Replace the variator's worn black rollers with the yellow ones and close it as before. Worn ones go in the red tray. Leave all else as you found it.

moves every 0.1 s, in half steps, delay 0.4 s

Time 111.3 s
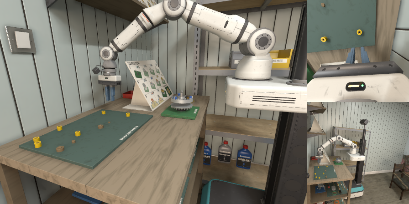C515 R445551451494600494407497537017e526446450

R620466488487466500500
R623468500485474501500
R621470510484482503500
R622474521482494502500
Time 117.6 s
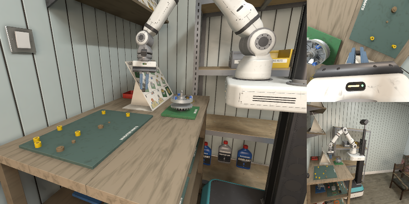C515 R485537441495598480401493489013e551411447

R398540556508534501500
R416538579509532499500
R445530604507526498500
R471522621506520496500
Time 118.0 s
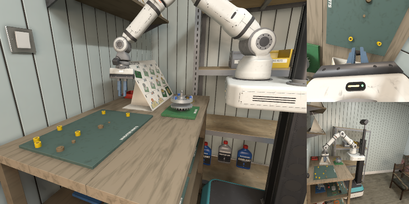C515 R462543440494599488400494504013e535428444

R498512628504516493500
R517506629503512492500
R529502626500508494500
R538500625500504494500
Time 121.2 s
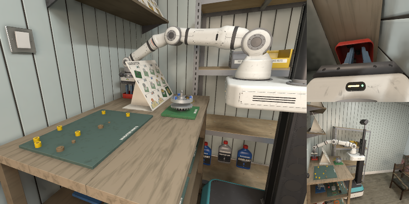C515 R456564539495600502408495538023e532471493

R500500500
hold
hold
hold
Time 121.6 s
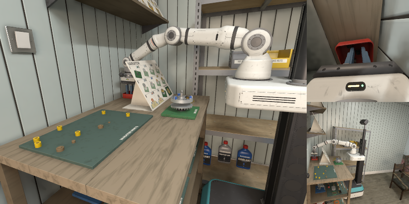C515 R456564539495600502408495538021e532471493

hold
R500486500
R500474500
R500466500
R501470496
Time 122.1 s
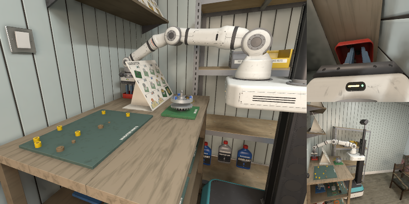C515 R455564539495600502408495538021e532472493

R505478480499498496500
R510486459497498490500
R511492430494494485500
R511494406496488482500
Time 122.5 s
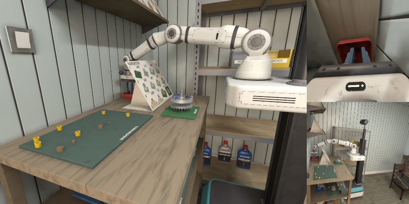C515 R455559539495600502408495538021e533468493

R505494387497476478500
R495492380501466477500
R486492379503456480500
R484492380504448482500
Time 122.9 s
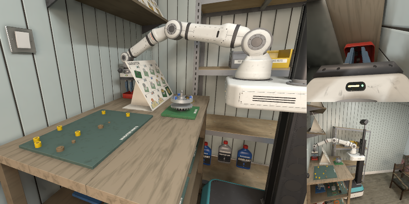C515 R457556530501600500407501536021e532463489

R483492382506442483500
R486492381506440483500
R495490380504442482500
R509488382503442480496
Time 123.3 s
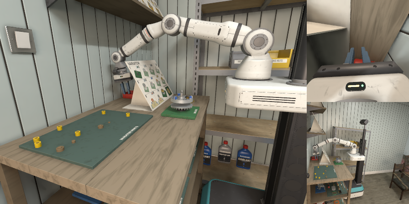C515 R456554505517599502402516512021e526460474

R528482387500442477500
R545478393496442473500
R568472405493444470500
R587468420490448467500
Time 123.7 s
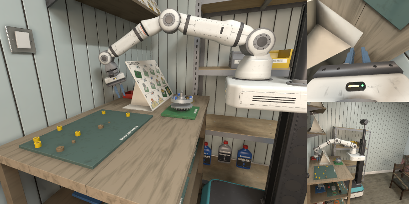C515 R453553479526595516409529471021e522459456

R602466438484454467500
R611468453480458466500
R616468470477464467500
R620468482475470468500
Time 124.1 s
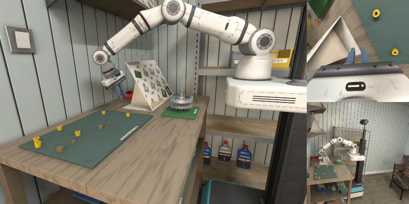C515 R463548456534590528437544436017e523450440

R623470493474474470500
R624474502474478472500
R621478510471482473500
R618482515470484475500
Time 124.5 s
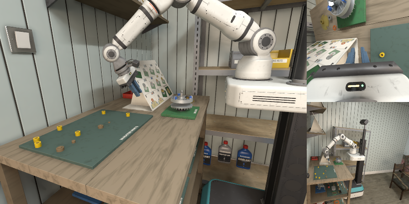C515 R486542445546584530473545415017e531435434

R610488519473486480500
R599494519476490483500
R587502519477490486500
R574510519479490488500
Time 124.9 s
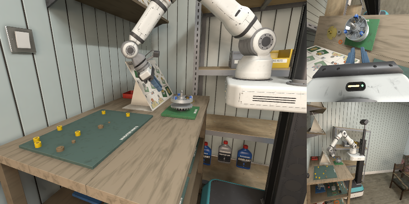C515 R512536444558578523498529404017e540422436

R559518514484492490500
R543524510487494494500
R523526506
R508522503498498499500
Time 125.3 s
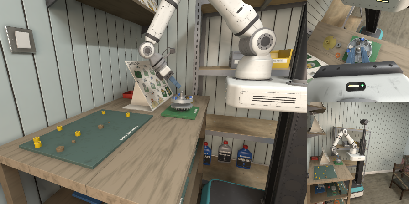C515 R534535448565574515511510401017e547415440

R500512500
hold
hold
hold
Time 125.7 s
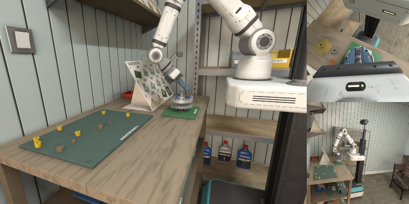C515 R544540451568572511516500401017e546416443

hold
R500510500
R502520501
R500522500
R500520500
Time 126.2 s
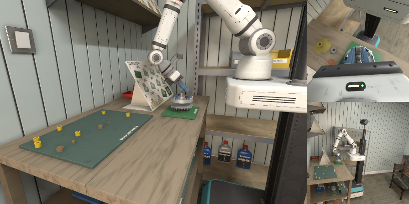C515 R544542451568572512517500401017e545417443

R500514500
R500510500
hold
hold
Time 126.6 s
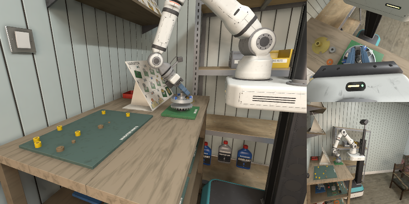C515 R544545451568572512517500401017e543419443

R500500500500500500495
hold
hold
hold
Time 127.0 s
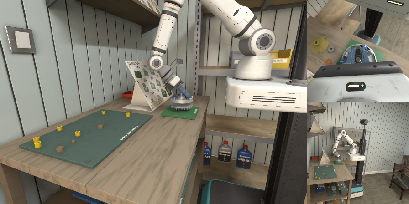C515 R544547451568572512517500401017e541421443

hold
R500500500500500500497
R500500500500500500496
R500500500500500500508
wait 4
R500488500
R500478500
R502468501
R502464501
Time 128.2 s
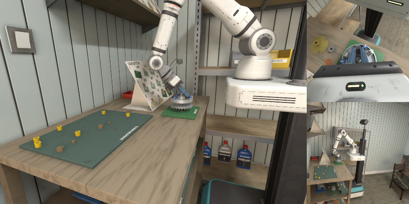C515 R544547451569572512517500401013e541421443

R498462499
R494460498503502499500
R475456493508504501500
R453454490515504501500
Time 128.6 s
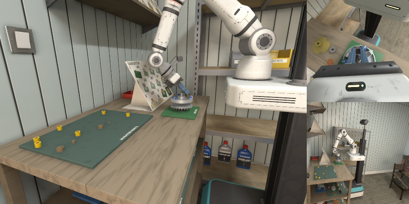C515 R544543451568572512517500401013e544418443

R419468485521506505500
R393488480526508511500
R380508480526510517500
R379520484524510523500
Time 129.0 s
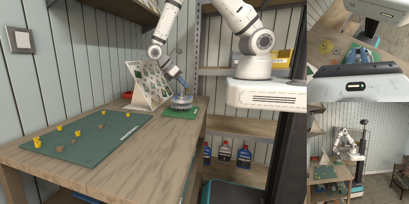C515 R541534450568572512515503401013e549413442

R379528488523512525500
R378534492523514527500
R379538501521518531500
R380540510521522532500
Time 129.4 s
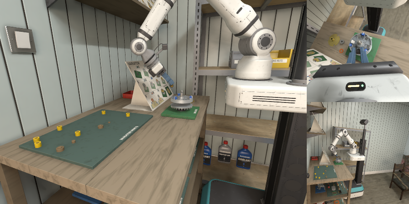C515 R520531446564574521508521403013e544418437

R381542521521528532500
R384544530518532534500
R389544547516538535500
R398540564515544537500
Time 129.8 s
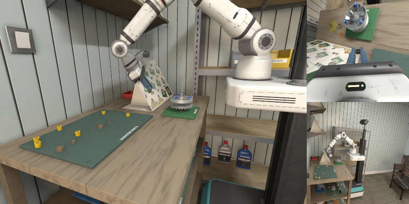C515 R494537445552581528492537408013e534430434

R415536583513552536500
R434532600507558534500
R457522614502562530500
R479512622500562525500
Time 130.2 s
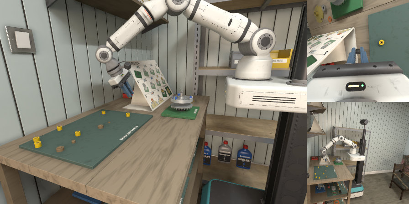C515 R469546451539587529461544419013e525446437

R496506623499562523500
R506502625497560520500
R512500625497558520500
R517500622496554518500
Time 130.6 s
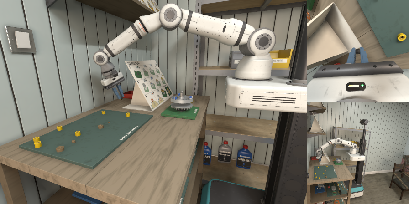C515 R454552471528594521423535447013e521457451

R518498620496548518500
R516500620498544518500
R513500616500538519500
R510500607500532519500
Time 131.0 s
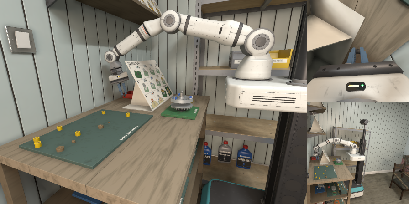C515 R455553498519598508403520487013e525458469

R507500596500524517500
R504502586503518516500
R502502575504512514500
R502502562504510512500
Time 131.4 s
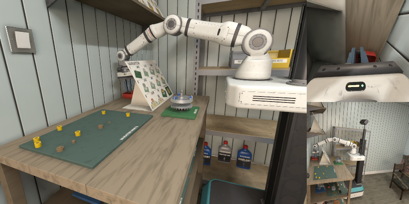C515 R458553524507600501402507520013e531459485

R502500545503506510500
R499500527502504505500
R498498512501502503500
hold
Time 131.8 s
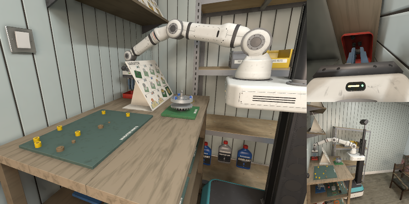C515 R459553543495600502406495534013e535463495

hold
hold
R498516499
R497534501
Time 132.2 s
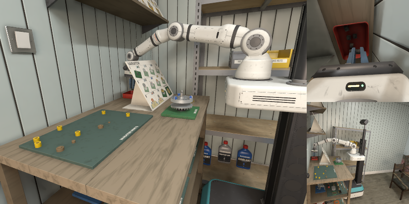C515 R459553550491599504408490538013e537465498

R497538501
R497530501
R498520499
R498514499502500501510
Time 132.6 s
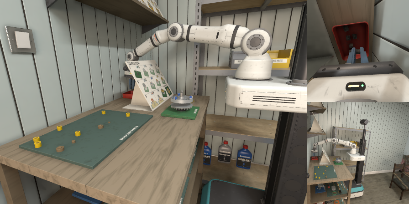C515 R459556550491599504408490538013e536466498

R500508500500500500508
hold
hold
hold
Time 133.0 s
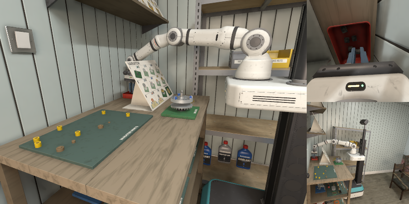C515 R458561551491599504408490538013e536472498

hold
hold
R500486500
R500474500
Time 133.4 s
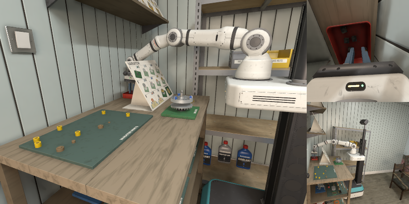C515 R458562551491599504408490538021e535473498

R502468494
R505470487499500496500
R513470462500498487500
R518474436501494479500
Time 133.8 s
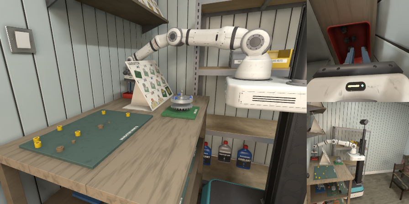C515 R458561551491599504408490538021e536472498

R512470409505484472500
R503470391508474469500
R486466385515464469500
R472464389520456473500
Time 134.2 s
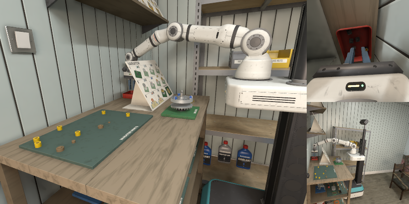C515 R460554545497600504407496536021e535466496

R463460392521448475500
R462458394521442475500
R465454399519432475500
R467452404516426472509
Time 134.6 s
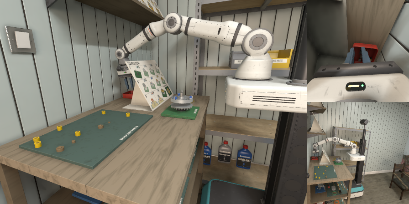C515 R459548522516598514402514516021e530458482

R476450416511422468500
R483452426508422465500
R491452434507422462500
R499452436505424460500
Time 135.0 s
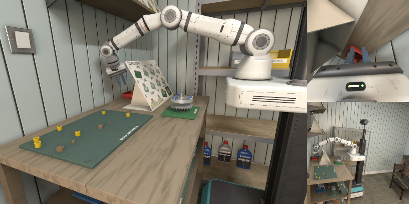C515 R451538499522590538409533474021e524455462

R504450438504426457500
R510450440503426454500
R516448440504428453500
R521446438506428451500
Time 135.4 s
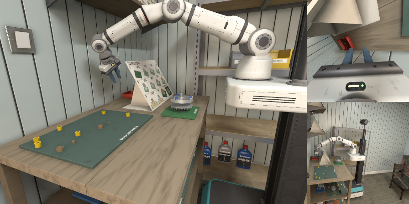C515 R448528483517581556450556434030e524449448

R526446437507430449500
R528446438507430449500
R530444436509430448500
R531442434511432449500
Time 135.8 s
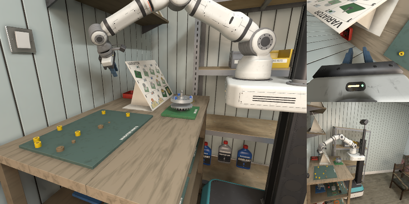C515 R450517470510574566512565425030e529439437

R533440433513434450500
R535442436514434448500
R536442438516436448500
R533446440516440453500
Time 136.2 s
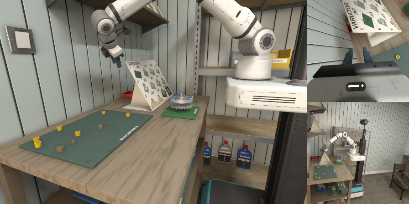C515 R456505456500568574570553452030e537427428

R528454448515450461500
R522464461514460471500
R515476475509474480500
R510486484506484487500
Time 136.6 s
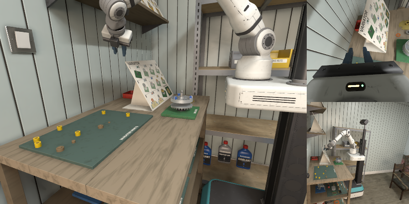C515 R464492442487561578597522498030e549416421

hold
R501498498
hold
hold
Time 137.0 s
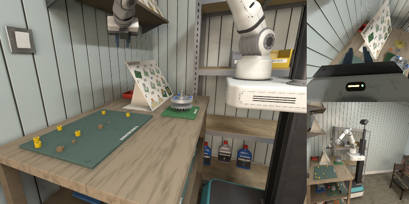C515 R468485434478558579597502525030e557409418

R500502500
R500508500e500508500
R500516500e500516500
R500524500e500524500
R500530500e502532501
R500538500e502540501
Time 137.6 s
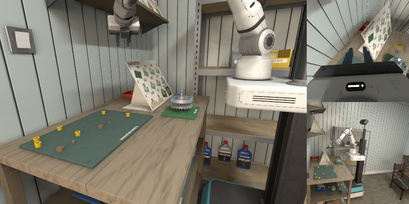C515 R468485434477557579596500527030e558409418

R500544500e500544500
R500552500e496546499
R500550500e498544499
R500546500e500542500
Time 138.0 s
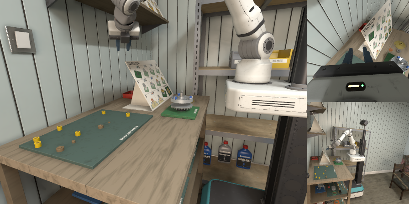C515 R468490434477557579596500527030e558414418

R502542501e500540500
R502538501e502538501
R500538500e500540500
R500538500e502540501
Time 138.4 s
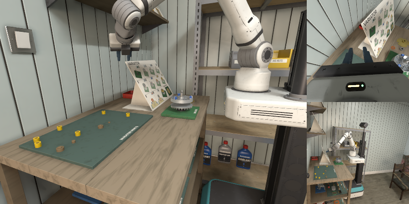C515 R468501434477557579596500527030e557424418

R500540500e500542500
R500540500e502540501
R500542500e500540500
R500540500e500540500
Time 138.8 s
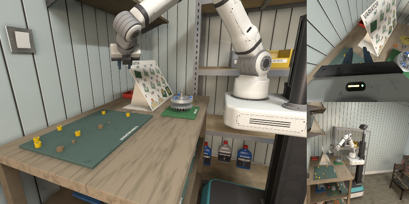C515 R468510434477557579596500527030e557433418

R502538501e502540501
R502540501e502542501
R500540500e500542500
R500540500e500540500
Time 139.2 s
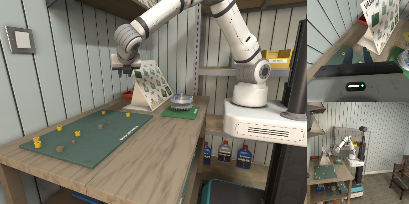C515 R468519434477557579596500527030e557442417

R500540500e500540500
R500538500e500540500
R500540500e500540500
R500540500e500540500
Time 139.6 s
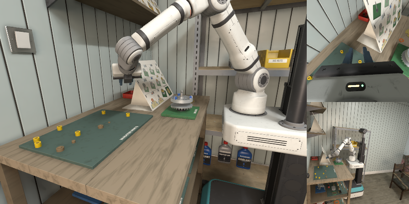C515 R468528434477557579596500527030e557451418

R500540500e500540500
R500540500e500540500
R500538500e502540501
R500540500e500542500
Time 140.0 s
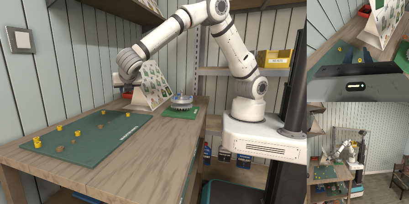C515 R468537434477557579596500527030e557459418

R500542500e500542500
R500540500e500540500
R502538501e500540500
R502536501e502538501
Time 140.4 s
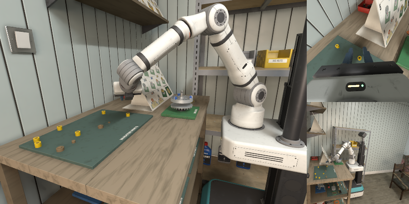C515 R468545434477557579596500527030e557468418

R501530498e504538501
R500520500e504530501
R500512500e502516501
hold
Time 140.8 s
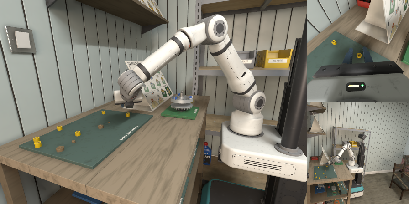C515 R468554434477557579596500527030e557477418

hold
hold
R500504500
R502512501
